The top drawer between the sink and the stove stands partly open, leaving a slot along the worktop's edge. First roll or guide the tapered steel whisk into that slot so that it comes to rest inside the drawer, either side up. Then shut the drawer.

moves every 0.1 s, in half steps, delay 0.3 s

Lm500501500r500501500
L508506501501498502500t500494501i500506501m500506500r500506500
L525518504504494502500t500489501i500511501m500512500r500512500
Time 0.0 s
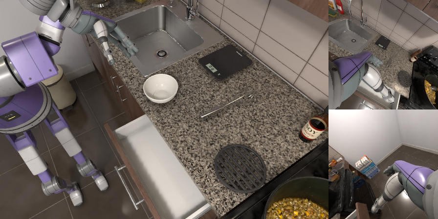C555 R394632274582557498479527406096t515488623i521606624m504606625r487607622e296617267 L470600368554562443464456418096t515512623i521394624m504394625r487393622e425580444

L546532508506490505500t500488501i500512501m500512500r500512500
L566546511509486508500t500487500i500512500m500512500r500512500
L575556514510482507500t500488500i500511500m500512500r500512500
L579560516510480507500t500489500i500510500m500511500r500511500
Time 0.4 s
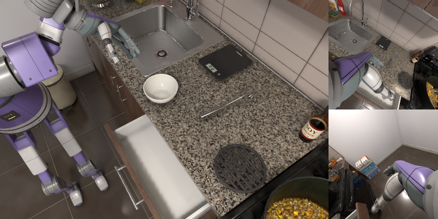C555 R394632274582557498480527406096t515488623i521606624m504606625r487607622e296617267 L473603369555564446467457416085t515503624i521404626m504403625r488403622e426580443

L579562519510482507500t500494500i500502500m500502500r500506500
L582564519510482507500t501483498i500508499m500504499r500503500
L580564520510482507500t500501500i500501500m500501500
L578564522508482507500t500490499i500508500m500507500
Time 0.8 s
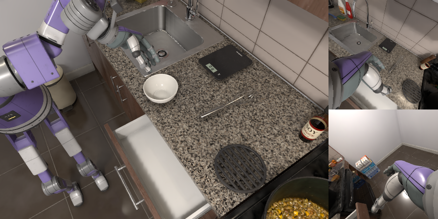C555 R394632274582557498480527406096t515488623i521606624m504606625r487607622e296617267 L491617373556572460482463409056t515489624i521417626m504417625r488418622e435581437

L578566522508482507500t499506500i500499500m500501500
L578564522508482507500t500504500
L578566522508482507500m500498500
L576566521508482507500
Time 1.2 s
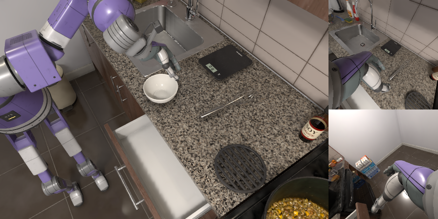C555 R394632274582557498479527406096t515488623i521606624m504606625r487607622e296617267 L509631378556578472497468405043t515481624i521423625m504421625r488419622e444585430

L574570522506482505500
L573570521506482505500
L573574521505482506500
L569574519505482506500
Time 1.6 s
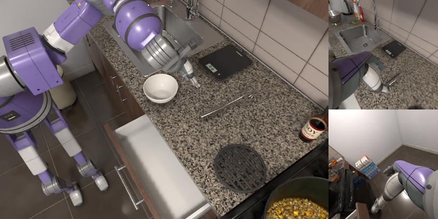C555 R394632274582557498479527406096t515488623i521606624m504606625r487607622e296617267 L525646383555582484511474404052t515486624i521420625m504419625r488419622e454591421

L566578518503480508500
L560578517503478508500
L548572511503480508500
L532560503502482506500
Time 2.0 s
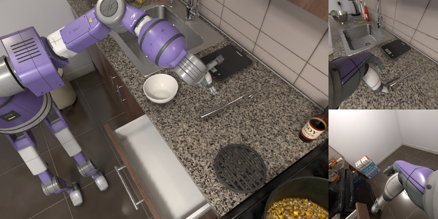C555 R394632274582557498479527406096t515488623i521606624m504606625r487607622e296617267 L540663389551586495527479406052t515486624i521420625m504419625r488419622e462600407

L518538497500490503500
L506516498498496501500
hold
hold
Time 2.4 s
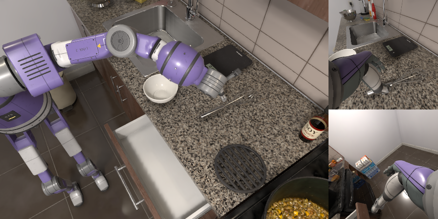C555 R394633274582557498479527406096t515488623i521606624m504606625r487607622e296617267 L548676391547588504540483410052t515486624i521420625m504419625r488419622e467612391

L502504499t500499500
L504522499498500501500t500493500i500506500m500506500r500506500
L506540498496500501500t500488500i500512500m500511500r500512500
L509552498493500500500t500488500i500512500m500512500r500512500
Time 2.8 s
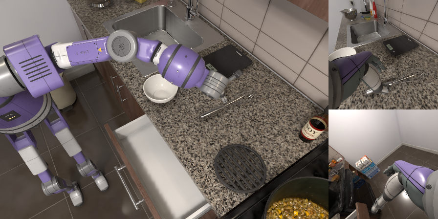C555 R394632274582557498480527406096t515488623i521606624m504606625r487607622e296617267 L548676391547588503540482410052t515486624i521420625m504419625r488419622e467613391

L509556498493500500500t500490500i500512500m500512500r500512500
L509550498494500499500t500491500m500510500r500505500
L509540498t500498500i500505500m500505500r500505500
L506526498t500497500i500504500m500503500r500504500
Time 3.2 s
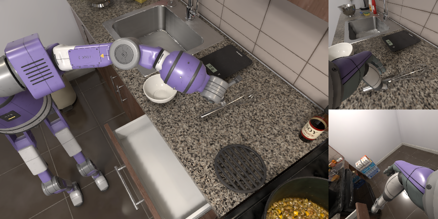C555 R394632274582557498480527406096t515488623i521606624m504606625r487607622e296617267 L549686390546589500541479411025t515473624i521433625m504433625r488433622e468620388

L504520499t500501500i500501500m500501500r500504500
L503514500t500497499i500502499r500501500
L500510500498502501500t500496499i500502499m500502499r500501500
L498506497500504503500
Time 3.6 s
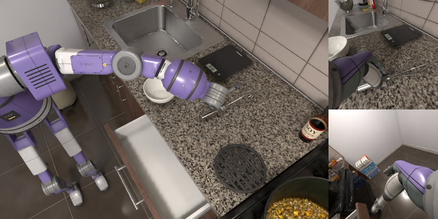C555 R394632274582557498479527406096t515488623i521606624m504606625r487607622e296617267 L551693390547589499540477411015t515469624i521439625m504439625r488438622e469626385

L492504496501508504500m500502500
L484502492502514506500r500502499
L473502487503520508500t498497499
L461502484506526511500t497498499
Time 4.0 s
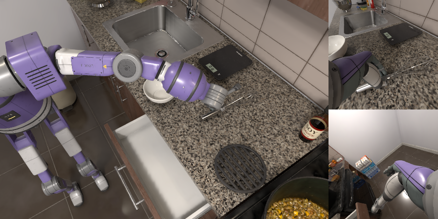C555 R394632274582557498480527406096t515488623i521606624m504606625r487607622e296617267 L550694390546589497539478411013t517468624i521441625m504439625r488439622e469627385

L452502483507532512500
L444502482507534512500
L438502481508536511500
L436502481510536510500
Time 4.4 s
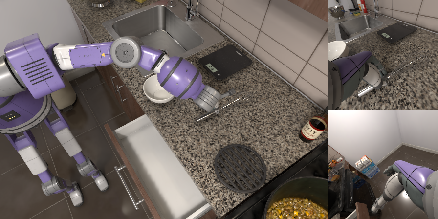C555 R394632274582557499480527406096t515488623i521606624m504606625r487607622e296617267 L543694386538592492522483404013t517468624i521440625m504440625r488440621e468616394

L434504482510536510500
L430504480510536507500
L430504480511536504500
L431504481511536504500
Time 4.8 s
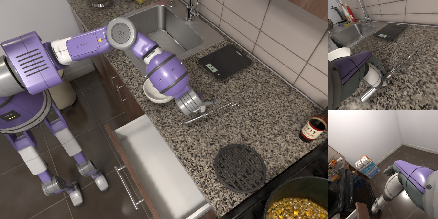C555 R394632274582557499480527406096t515488623i521606624m504606625r487607622e296617267 L529694382530595490497490401013t517468624i521439625m504441625r488440621e466607402

L433504480510538503500
L436504478510538500500
L439506478512538499500
L443506477510538497500
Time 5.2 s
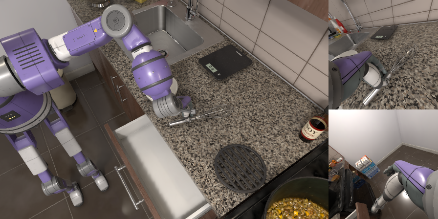C555 R394632274582557498480527406096t515488623i521606624m504606625r487607622e296617267 L517694378525596490474497404013t517468623i521439625m504441625r488440621e464603406

L452506476506536495500
L459506475505536494500
L467506472505538494500t498497500r500499500
L479504471504538492500
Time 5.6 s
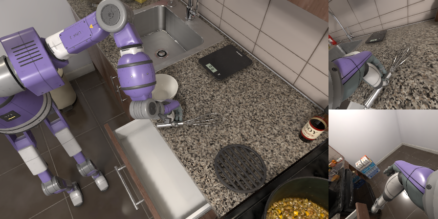C555 R394632274582557498480527406096t515488623i521606624m504606625r487607622e296617267 L504694372526596489446505416014t517468624i521438625m504441625r488440621e461597405

L487504470503538490500
L497504472500534490500
L505504474498530491500
L509504478498524494500
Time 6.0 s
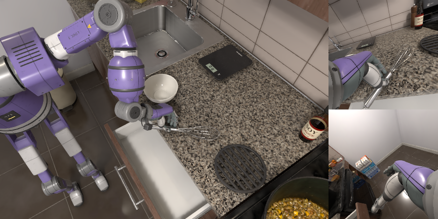C555 R394632274582557498480527406096t515488623i521606624m504606625r487607622e296617267 L499694366529595485426512434013t516468624i521438625m504441625r488439621e461595403

L508504484498516497500
L506504491499508498500
hold
L502504499500502500500
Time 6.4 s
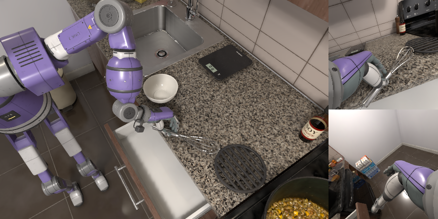C555 R394632274582557498480527406096t515488623i521606624m504606625r487607622e296617267 L500694362531593479417516447014t516468624i521438625m504441625r488439621e461596404

hold
hold
L504504512
L507504527
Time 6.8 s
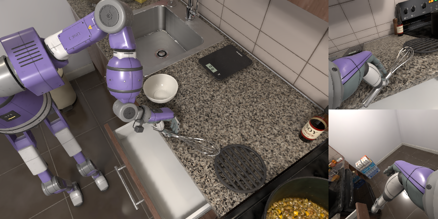C555 R394632274582557498480527406096t515488623i521606624m504606625r487607622e296617267 L500694361531593479416516448014t516468624i521438625m504441625r488439621e461596404

L509504536
L510504540
L509504538
L507504532
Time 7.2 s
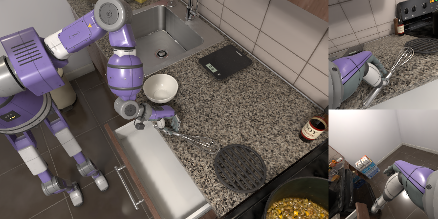C555 R394632274582557499480527406096t515488623i521606624m504606625r487607622e296617267 L502694366531593478416516448012t517467624i521439625m504441625r488439621e460595407

L504504519
L502504509
Lt497499500
hold
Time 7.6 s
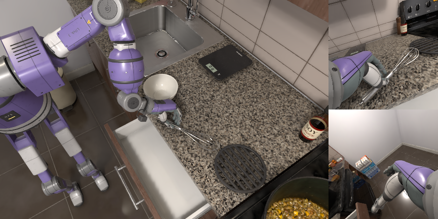C555 R394632274582557498480527406096t515488623i521606624m504606625r487607622e296617267 L503694372531593478416516448011t517467624i521440625m504441625r488439621e458593410

Li500501500
L501504502t499500500
L503504500t500501500i500499500m500499500
L504504499t500502500i500498500m500498500r500498500
L508504497t500502500i500497500m500497500r500497500
L517506490t500503500i500497500m500497500r500497500
L525506484t499506500i500494500m500493500r500494500
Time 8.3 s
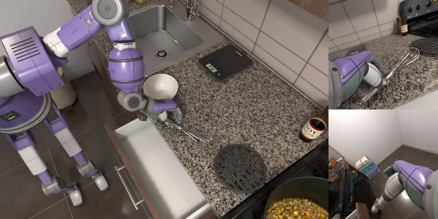C555 R394632274582557498480527406096t515488623i521606624m504606625r487607622e296617267 L503694372531593478416516448013t518468624i521439625m504440625r488439621e458593410

L530506480t498513500i500487500m500488500r500489500
L532506479t498516500i500485500m500487500r500488500
L533504478t498509500i500492500
L530504477t499502500
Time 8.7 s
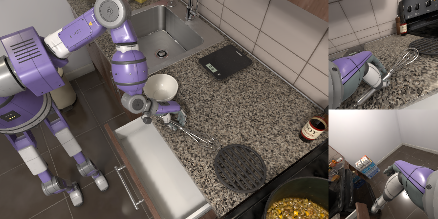C555 R394632274582557498480527406096t515488623i521606624m504606625r487607622e296617267 L508695369531593479416516448029t517475624i521431625m504432625r487431621e460596409

L517504480i500501500
L501502482
L487500480
L479500476
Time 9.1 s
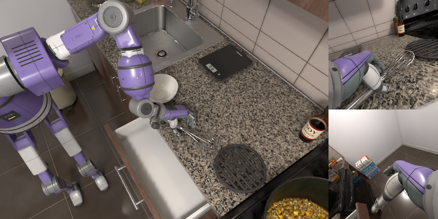C555 R394632274582557498479527406096t515488623i521606624m504606625r487607622e296617267 L514696364531593479416516448046t515484624i521423625m504423625r487423621e462599406

L474500475
L470500473
L466500471
L466500471
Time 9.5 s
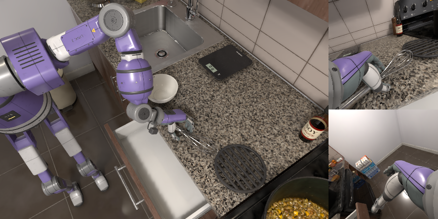C555 R394632274582557498479527406096t515488623i521606624m504606625r487607622e296617267 L510696359531593479416516448045t515483624i521423625m504423625r487423621e463600403

L464500472e501498472
L463502473e501496467
L461504474
L459504475
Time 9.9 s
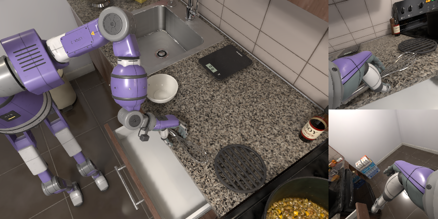C555 R394632274582557498479527406096t515488623i521606624m504606625r487607622e296617267 L503696353531593479416516448045t515483624i521423625m504423625r487423621e463599398

L459504475
L459502475
L463500480497494502500
L465500483492486503500
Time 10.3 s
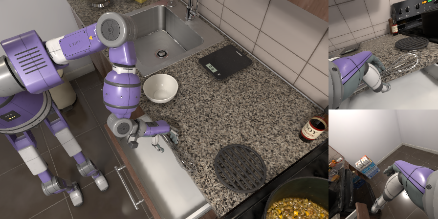C555 R394632274582557498479527406096t515488623i521606624m504606625r487607622e296617267 L494697348531593479416516448045t515483624i521423625m504423625r487423621e463599391

L462500486489478506500
L458500484486472508500
L457500482483468508500
L452500483483468508500
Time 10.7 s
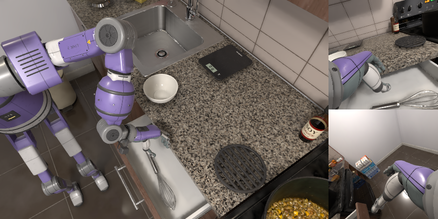C555 R394632274582557498479527406096t515488623i521606624m504606625r487607622e296617267 L486697344531592477421512439045t515483624i521423625m504423625r487423621e463600385

L451500481483468508500
L448500481483468508500
L447502479486468508500e501518474
L447502479486468508500e505524484
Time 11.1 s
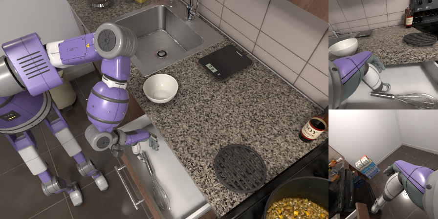C555 R394632274582557498479527406096t515488623i521606624m504606625r487607622e296617267 L476696340532591473437499422045t515483624i521423625m504423625r487423621e463602380

L447502479483468508500e502524479
L446502478483468508500
L446504478483468508500e496514471
L444506479484468509500e501526482
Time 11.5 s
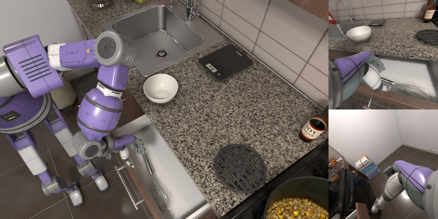C555 R394633274582557498479527406096t515488623i521606624m504606625r487607622e296617267 L464697335534589471459486410045t515483624i521423625m504423625r487423621e463606375

L446508478483468508500e502524483
L446512478483468508500e498524474
L445516473483468508500
L445532473484468509500
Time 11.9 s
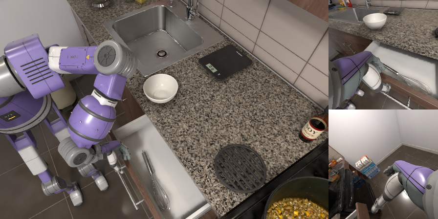C555 R394633274582557499479527406096t515488623i521606624m504606625r487607622e296618266 L453698331537588469482474405045t515483624i521423625m504423625r487423621e463610369

L454556475484468509500
L471572474483470508500
L487586480485474506500
L498590484488478507500e499560486
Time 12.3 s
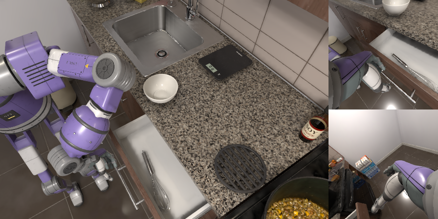C555 R394633274582557498480527406096t515488623i521606624m504606625r487607622e296617267 L442705325540586468507462408045t515483624i521423625m504423625r487423621e461615361

L504574489491484504500e500554493
L505554494494488502500
L504524495
L500510500
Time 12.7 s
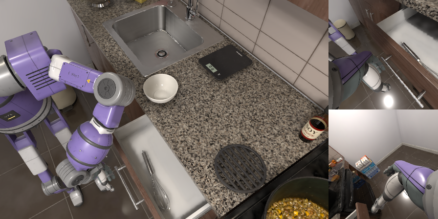C555 R394633274582557498479527406096t515488623i521606624m504606625r487607622e296617267 L440723321542585468525455414045t515483624i521423625m504423625r487423621e460627357

hold
hold
L512500506
L524500512
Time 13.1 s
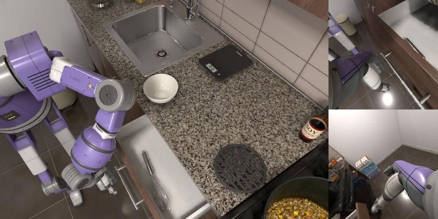C555 R394632274582557498480527406096t515488623i521606624m504606625r487607622e296617267 L441726321543584467527454416045t515483624i521423625m504423625r487423621e460630357

L530500517498500501500
L533500521
L542500526
L550500530
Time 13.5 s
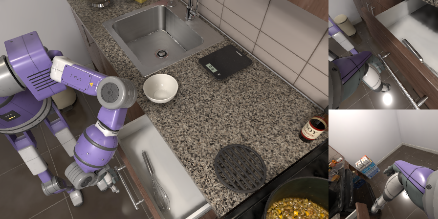C555 R394632274582557499480527406096t515488623i521606624m504606625r487607622e296617267 L444726323542584467527453416045t515483624i520424625m504423625r487423621e462629360

L563500538
L572500544i502499501
L579502549e514482552
L580502548i503499501e511484552
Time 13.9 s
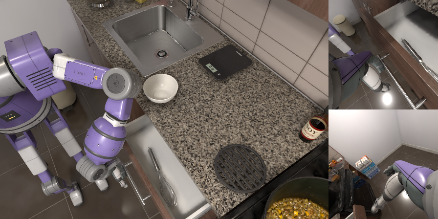C555 R394632274582557499480527406096t515488623i521606624m504606625r487607622e296617267 L454726328542584467528453416045t515483624i520424625m504423625r487423621e465627369

L579500546i502499500e510492557
L579500546i502499500e509498563
L575502544
L567500540
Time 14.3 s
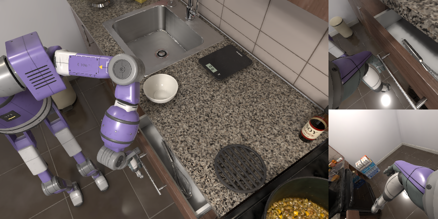C555 R394632274582557498480527406096t515488623i521606624m504606625r487607622e296617267 L470726338542584467528453416045t515483624i521423626m504423625r487423621e468624381

L555500534
L545500527
L534500519i500500499
L526500515
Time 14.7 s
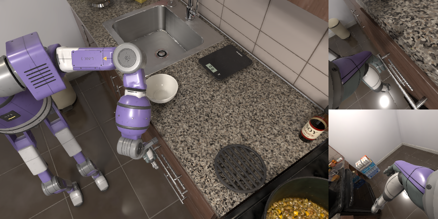C555 R394632274582557498480527406096t515488623i521606624m504606625r487607622e296617267 L484726346542584467527453416045t515483624i522423626m504423625r487423621e469624391

L518500511
L513500508
L512500506i499500500
L512500506
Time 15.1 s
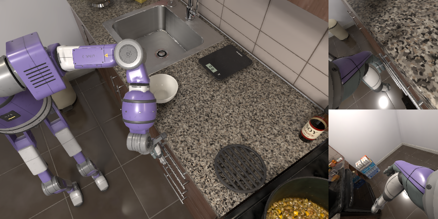C555 R394632274582557498480527406096t515488623i521606624m504606625r487607622e296617267 L489727350542584467527453416045t515483624i522423625m504423625r487423621e469624395

L512500506
L513500508
Li502500501
Li502499501
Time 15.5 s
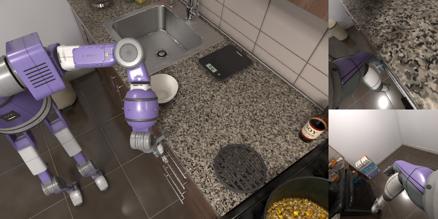C555 R394632274582557498480527406096t515488623i521606624m504606625r487607622e296617267 L491726351542584467527453416045t515483624i520423625m504423625r487423621e469624396

hold
hold
L490494493t500505500i503493500m500494500r500494500
L467486479t500511500i504486500m500489500r500488500
L446480468i504485500m500490500e500490483
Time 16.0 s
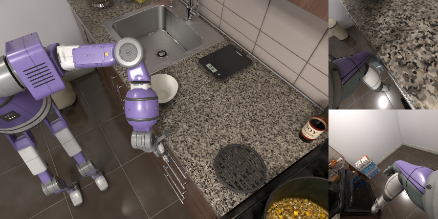C555 R394632274582557498480527406096t515488623i521606624m504606625r487607622e296617267 L492726351542584467528453416045t515483624i518423625m504423625r487423621e469624396

L436476461i501494500e499492476
L441478464i499501500
L454484472t500501500
L474492485
